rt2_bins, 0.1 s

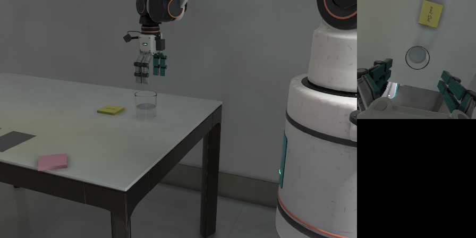R 670 -381 797, -1 0 -100, 0 -100 0, 120. Camera 44 857 1146, 36 -87 -34, -92 -39 1

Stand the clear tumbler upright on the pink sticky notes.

0 131 128 123 128 128 128 0
